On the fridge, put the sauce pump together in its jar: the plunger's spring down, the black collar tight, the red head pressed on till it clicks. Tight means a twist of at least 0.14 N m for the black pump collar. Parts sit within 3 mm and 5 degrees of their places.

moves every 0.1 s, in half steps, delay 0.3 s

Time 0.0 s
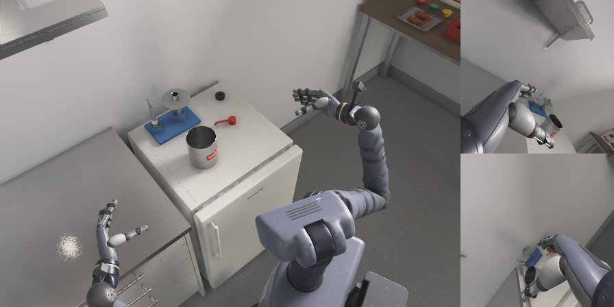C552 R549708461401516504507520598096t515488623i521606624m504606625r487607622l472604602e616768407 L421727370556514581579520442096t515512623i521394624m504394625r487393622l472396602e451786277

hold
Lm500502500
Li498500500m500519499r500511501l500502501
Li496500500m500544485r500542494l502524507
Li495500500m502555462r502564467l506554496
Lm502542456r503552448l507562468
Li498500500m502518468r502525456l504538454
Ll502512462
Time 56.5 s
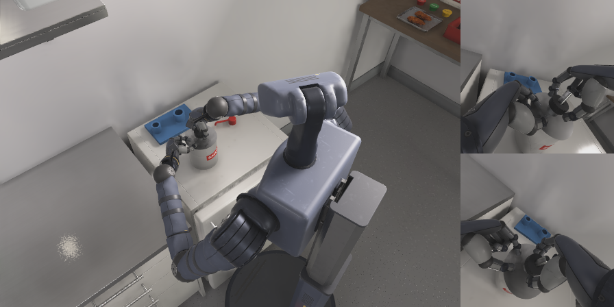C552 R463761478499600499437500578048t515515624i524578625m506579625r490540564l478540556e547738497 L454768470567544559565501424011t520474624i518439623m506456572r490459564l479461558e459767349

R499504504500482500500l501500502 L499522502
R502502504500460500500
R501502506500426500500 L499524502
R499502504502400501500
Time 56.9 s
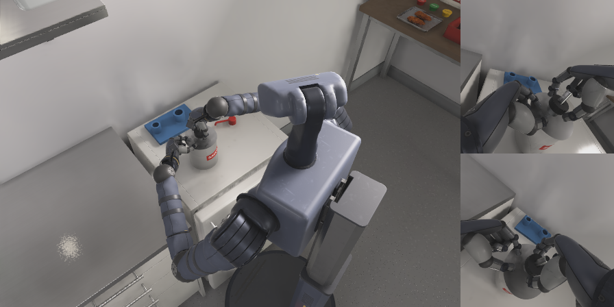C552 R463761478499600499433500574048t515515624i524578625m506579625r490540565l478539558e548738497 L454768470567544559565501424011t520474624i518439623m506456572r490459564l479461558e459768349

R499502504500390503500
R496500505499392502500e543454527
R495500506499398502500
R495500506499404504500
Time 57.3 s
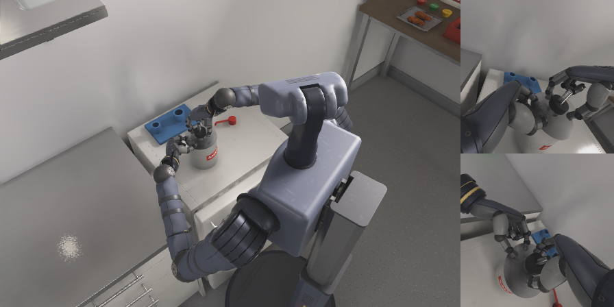C552 R464761478500600499402500518048t515515624i524578625m506579625r490540566l479540559e561732503 L454768470567544559565502424011t520474624i518439623m506456572r490459564l479461558e459767349

R496502505497402503500
R496500505499398502500
R495500503499394502500
R495502503502390501500t500501500i500499500m500499500
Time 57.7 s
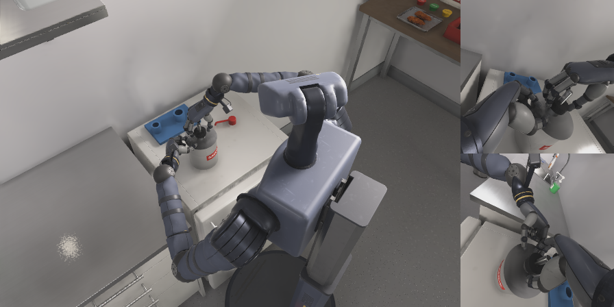C552 R463761479499600499415499448048t515515624i524578625m506579625r490540566l479540559e560726505 L454768470567544559565502424011t520474624i518439623m506456572r490459564l479461558e459767349

R495502503502408501500t500505500i500495500m500495500
R496502505500438500500m500495500
R499502504498476499500t500505500i500496500m500495500
R499502504498510499500t500506499m500497499
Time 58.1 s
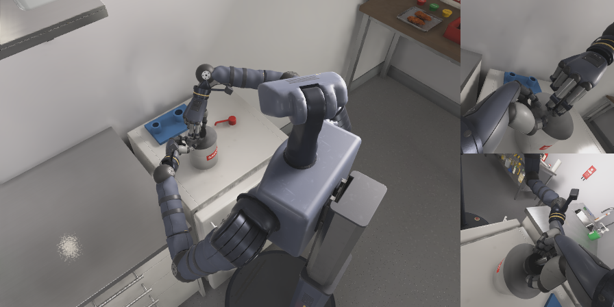C552 R463761479498600499473498404046t515516624i524577625m506577625r490540566l479540559e543725503 L454768470568544559565501424011t520475624i518439623m506456572r490459564l479461558e459767349

R499504504501548498500t501518496i499492498m500492497r500500498l500500498
R499504504501586498500t503529492i498487497m499487495r500500497e575504519
R499502502498604499500i498487497l500500497
R499502502498606499500i498486497m499486496r500500497
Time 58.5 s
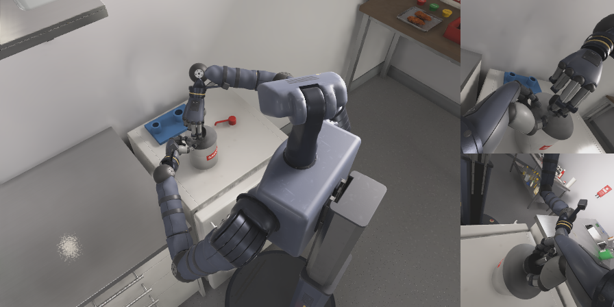C552 R463761479499600499469499405039t514520624i524574625m506574625r490540565l479540559e544726503 L454768470568544559565501424011t520475624i518439623m506456572r490459564l479461558e459767349

R497502503498604499500t502524494i499487498m500487497r500500497l501501498
R497502503497600500500t502521495i499488498m500488497l501501498e544510499
R497502503497596500500t502518496i499490498m500490497r500500497l500501498
R497502503498598499500t502514497i499493498m500492498l500500498
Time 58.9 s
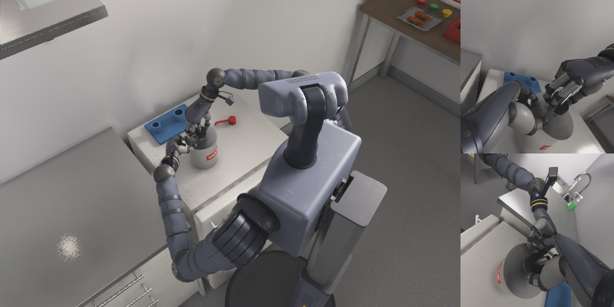C552 R463761479500600499412499452038t515521624i523573625m506574625r491540561l479540556e560726505 L454768470568544559565501424011t520474624i518439623m506456572r490459564l479461558e459767349

R496504502500602497500t501509499i499495499m500495499r499501497l500500498 L499524502
R497504500500606497500t501508499l500500498
R497502503500610497500t501507499i500496500
R497502503500588497500t501503500i500498500m500498500r500500501l501500500
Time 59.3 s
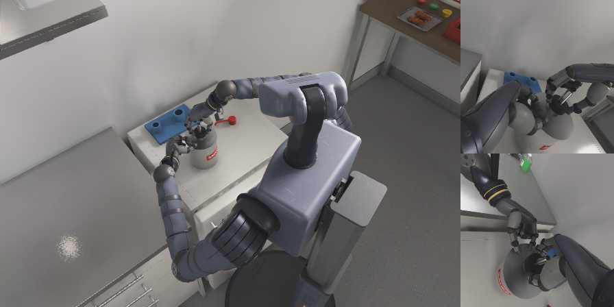C552 R463761479499600498405499532039t515520624i524574625m506574625r490541558l479541553e561730504 L454768470568544559565502424011t520474624i518439623m506456572r490459564l479461558e459767349

R497502500501556498500t500500499i500500499m500501500l500500501
R499502502501516498500t500499500i500502500m500502500r501499501
R499502504501484498500t500497500i500503500m500503500
R499504504501444498500t500496500i500504500m500503500
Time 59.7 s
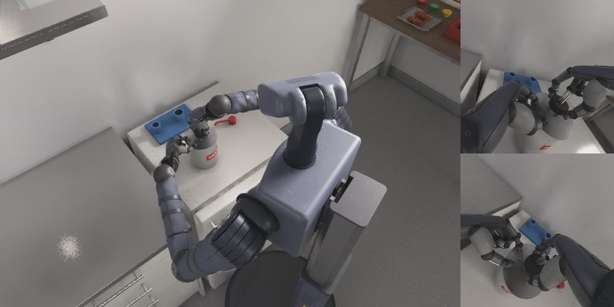C552 R463761479498600499434500575041t515519624i524574625m506575626r490541558l479541553e548737498 L454768470568544559565501424011t520475624i518439623m506456572r490459564l479461558e459767349

R499504504500408500500i500502500m500502500
R499502504500394500500r500500502l500500502
R499500504499396502500r500499503e551456526
R496502505499402502500r499501504l501498503
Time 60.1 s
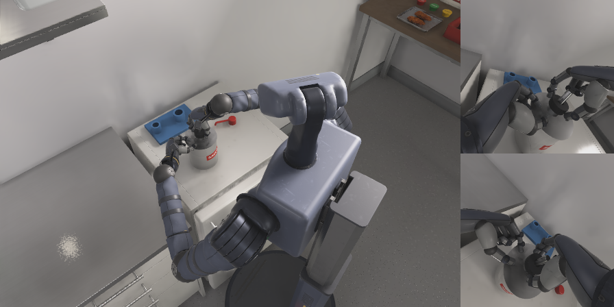C552 R463761479499600499407500538048t515515624i524578625m506579626r491540558l478541553e556733502 L454768470568544559565502424011t520474624i518439623m506456572r490459564l479461558e459767349

R495502506499404502500r499501504l501498503
R496502505499404502500r499501503l500499504
R496500505497402503500r500500502
R495502503499402502500r500500502l500500502
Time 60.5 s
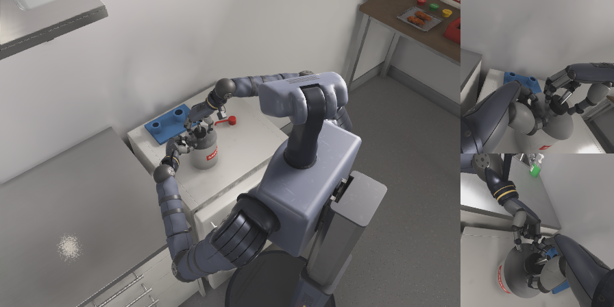C552 R463761479500600500403500476048t515515624i524578625m506579626r490540563l479539556e562726506 L454768470567544559565502424011t520474624i518439623m506456572r490459564l479461558e459767349

R495502503500396503500
R495502503500392503500t500503500i500498500m500497499
R496502505500414500500t500505500i500495500m500495499r500500501
R497502503500444500500m500495500
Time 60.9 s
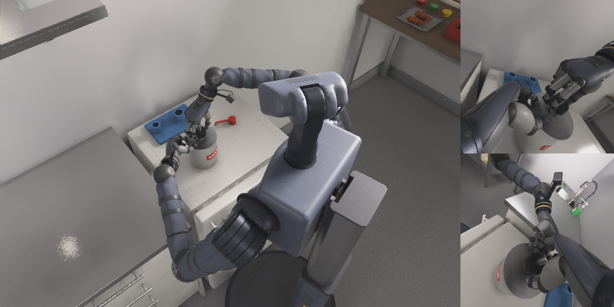C552 R463761479499600499444499417048t515515624i524578625m506579626r490540565l478539559e551725504 L454768470567544559565502424011t520474624i518439623m506456572r490459564l479461558e459767349

R497502503500472500500t500501500i499500500m500501500
Rt501510498i499496499m500497499r500500499l500500499e490492500
Rt502522495i499491498m500491497r500500497l501500497
Rt503530492i499486497m500487496
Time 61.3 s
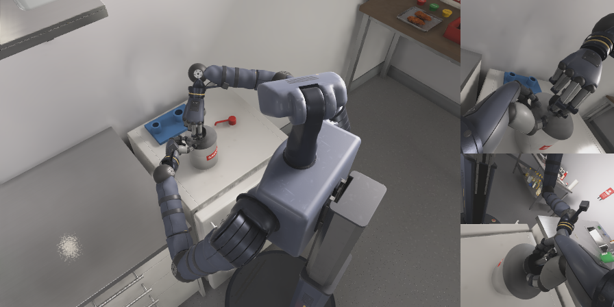C552 R463761479498600498487498401042t515518624i524575625m506575625r490540566l479539559e540724502 L454768470568544559565502424011t520474624i518439623m506456572r490459564l479461558e459767349

Ri499486497r500500497l501501497
R499502502500512500500t503529492i498484497m500486496r500500497l501501497
R499502502498526499500t502528492i498485497m500487496
R500502503500558497500t502525494i499487498m500489498r500500497l500500498
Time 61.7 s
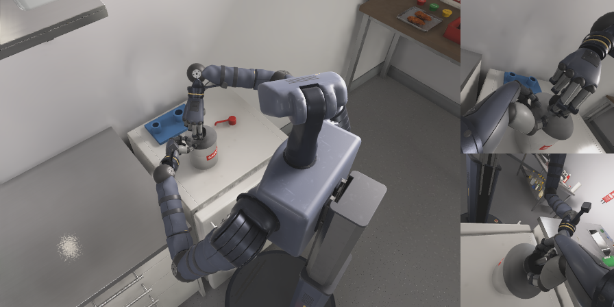C552 R463761479498600499487498401038t515521624i524574625m506573624r490540563l479539557e540723502 L454768470568544559565501424011t520475624i518439623m506456572r490459564l479461558e459767349

R497504503500590497500t503521495i499490498m500492498r500500497l500500498
R500504503498604499500t502516497i499492499m500493499l500500498
R500504503497604500500t502512498i499494499m500495499r500501497l500501498
R499504502498600499500t502509499i499496499m500496499
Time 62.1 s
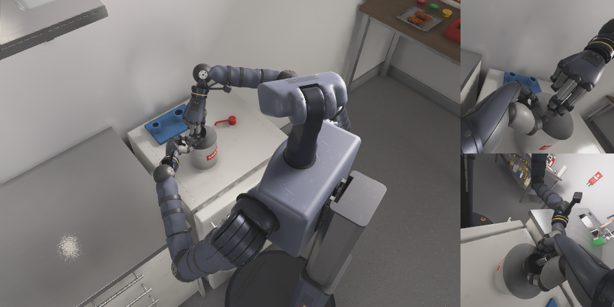C552 R463761479500600499449499414038t514520624i524573625m506573625r490540560l479540554e550725504 L454768470568544559565502424011t520474624i518439623m506456572r490459564l479461558e459767349

R499504502498596499500t503507499i499496499m500497499
R499504502498594499500t503507499r499502499l500501500
R499504502498596499500t503510498i499495499m500495499
R497504500498598499500t503515497i499492499m500493498l500501500
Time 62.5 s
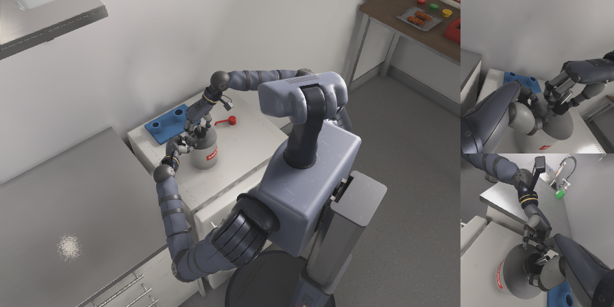C552 R463761479499600499404499471039t514520624i524574625m506574625r490541557l479541552e562725506 L454768470568544559565502424011t520474624i518439623m506456572r490459564l479461558e459767349

R497504500500604497500t504519496i499489498m499490497
R496504502500608497500t503517497i499490499m500491498
R496502502501588498500t501507499i500496499m500497499
R497502500501556498500t499499500i500501500m501501500
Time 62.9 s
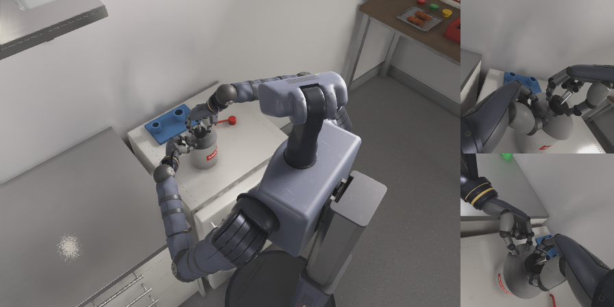C552 R463761479499600498409500541038t515521624i523574625m506574625r490543556l478542551e558730504 L454768470568544559565502424011t520474624i518439623m506456572r490459564l479461558e459767349

R499502502500518497500t500498500i500503500m500503500
R497502503500484497500t501497500i500504500m500503500
R499504504501444498500t501497500m500503500
R499504504503408500500i500501500m500502500
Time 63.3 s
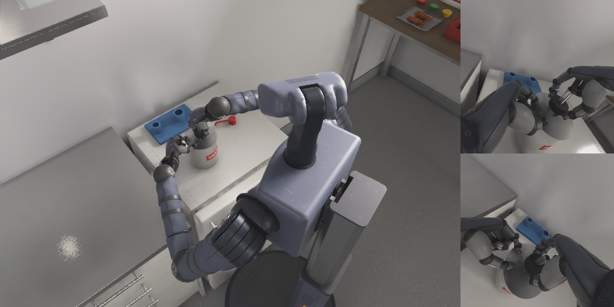C552 R463761478498600498435500576042t514519624i524576625m506576625r490543556l478542551e548735500 L454768470568544559565502424011t520474624i518439623m506456572r490459564l479461558e459767349

R499502504502396501500t500498500r500499501l500499501
R498502506499398502500r500499502l500498503e550456524
R498502506499400502500r500498506l500499503
R497502507500402503500l501499505
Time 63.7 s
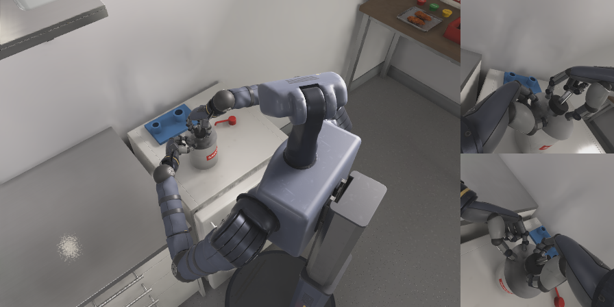C552 R463761478499600499404500529047t515516624i524578625m506579625r490542557l478542552e559730504 L454768470567544559565502424011t520474624i518439623m506456572r490459564l479461558e459767349

R495502506500404503500
R495502506499404502500r500500502l500500503
R496502505499402502500r500500502l500500502
R495500503499396502500i500501500
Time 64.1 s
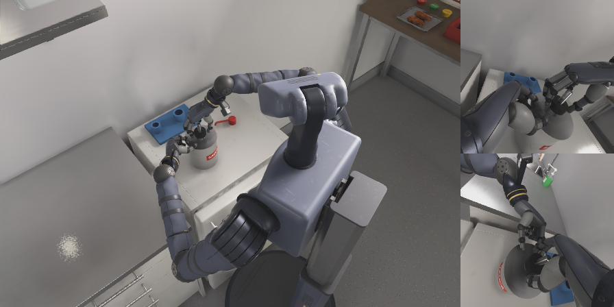C552 R463761479499600500409499459048t515516624i524578625m506579625r490540562l478540557e561724506 L454768470567544559565502424011t520474624i518439623m506456572r490459564l479461558e459768349

R495502503502392501500t500502500i500497500m500498500r500500503l501499502
R496502502502414501500t500505500i500495500m500496500
R497502503500446500500m500496500
R499502504501484498500i500497500m500496500
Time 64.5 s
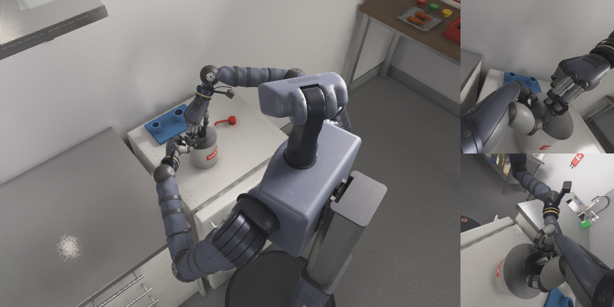C552 R463761479498600499462498408047t515516624i524578625m506579625r490540565l478540559e547724504 L454768470567544559565502424011t520474624i518439623m506456572r490459564l479461558e459768349

R497502503501516498500t501508499i500496499r500500499l500500499
R499504504500556497500t502520496i499490498m500492498r500500497l500500497e550500514
R499504504498590499500t503531491i498485496m500488496l501500497
R500502503498604499500t503528492i498486497r500500497
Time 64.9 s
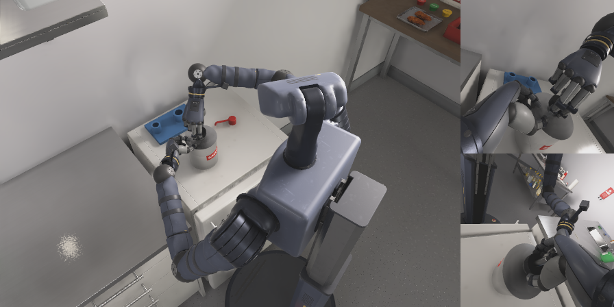C552 R463761479499600499478499402041t514518624i524574625m506574625r490540566l479539560e542723503 L454768470568544559565502424011t520474624i518439623m506456572r490459564l479461558e459768349

R499502502498604499500t503526493i498485497m499488497r500500497l501501497
R499502502497600500500t504522494i498486497m499489497
R499502502497596500500t504519496i499489498m500491498r500500497
R499502502498596499500t504515497i499491498m500494498r500501497l500500498e518514497
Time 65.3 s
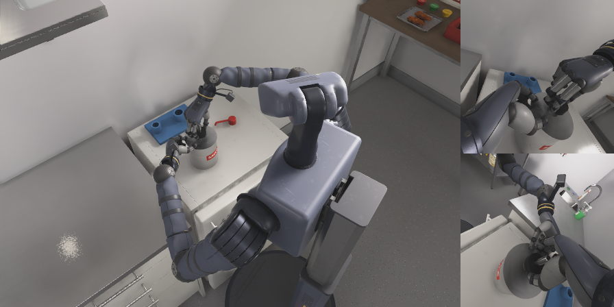C552 R463761479500600499421499439037t513521624i524574625m506574625r490540562l479539556e558723506 L454768470567544559565502424011t520474624i518439623m506456572r490459564l479461558e459768349

R497502500498596499500t504511498i499492499m500495499l500500498
R497504500500598500500t503507499i499494499m500496499r500501497l500500498
R497502500500604497500l500501498
R497502500500608497500t502507499m500497499
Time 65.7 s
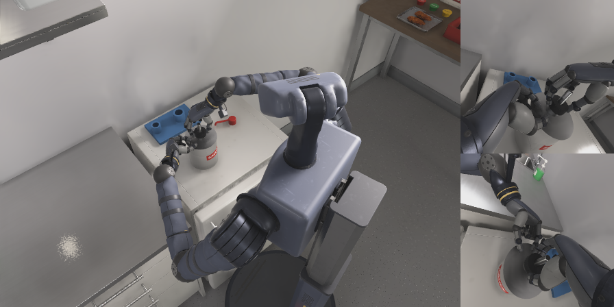C552 R463761479499600498400499505038t514521624i524574625m506574625r490541559l479540553e563725506 L454768470568544559565502424012t520474624i518439623m506456572r490459564l479461558e459768349

R497502500501588498500t501503500i500497500m500498500r500500501l501500500
R497502500501556498500t499500500i500501500m500501500l500499501
R497502500500516497500t500499500i500502500m500502500
R499502502500484497500t501497500i500503500m500503500
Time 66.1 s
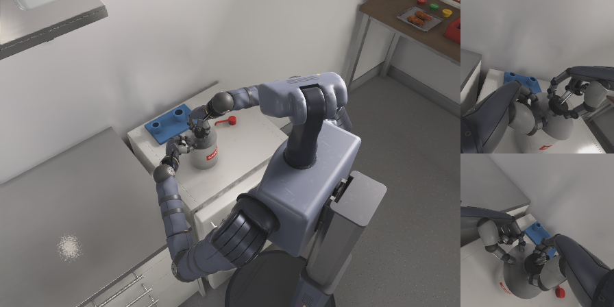C552 R463761479498600499432499573040t514520624i524575626m506575625r490541558l479540552e551732501 L454768470568544559565502424012t520474624i518439623m506456572r490459564l479461558e459768349

R499504504501444498500t501496500i500503500m500503500e545476521
R499504504500408500500i500503500
R499502504502396501500t500497500i500501500r500500501l501500501
R498500506500398503500t500499500r500500502l501499502e552458521
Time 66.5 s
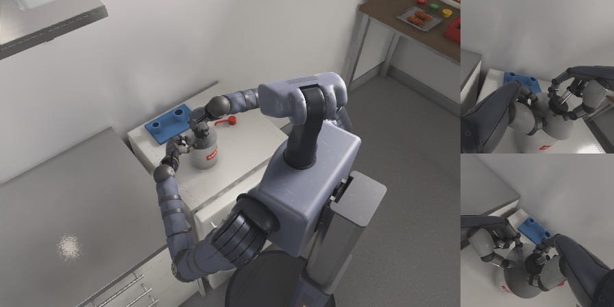C552 R463762478500600499417500555047t515516624i524578625m506578625r490541558l478540553e552731502 L454768470568544559565502424012t520474624i518439623m506456572r490459564l479461558e459768349

R496502505499402502500l501499505
R495500506499406502500r500500502
R496502505499406502500r500500502
R496502505500404503500r500500502l500500502
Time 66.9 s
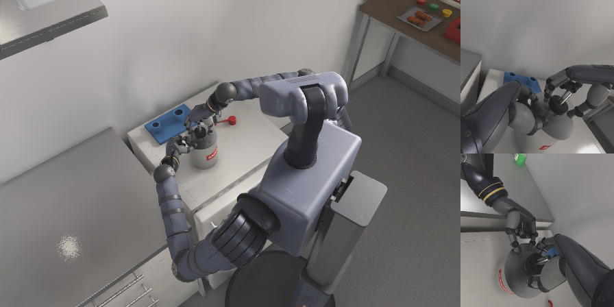C552 R463762478500600499400500493049t514515624i524579625m506579625r490541560l479539555e563723507 L454768470567544559565502424012t520474624i518439623m506456572r490459564l479461558e459767349

R496502505499402502500r500500502
R495502506499398502500r500500502
R495502503499392502500t501502500i499498500m501499500r500499503l500500501
R496500502500410503500t501505500i499495500m501495500r500499503
